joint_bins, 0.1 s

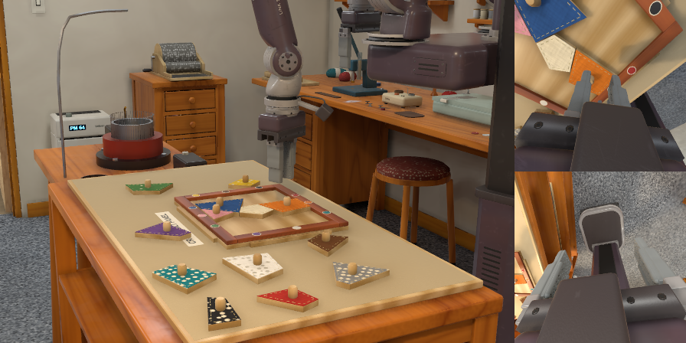R joints -29 18 18 116 0 29 29, 348 -27 1103, 0 0 -100, 0 -100 0, 94. L joints 64 37 38 119 0 -15 -50, 159 394 925, 0 0 -100, 23 -97 0, 28. Torso joints 863. Base. Camera -833 1272 1281, 75 -61 -26, -63 -77 0

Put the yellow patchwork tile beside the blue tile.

128 128 128 128 128 128 128 255 110 129 126 125 128 133 147 75 128 128 128 128
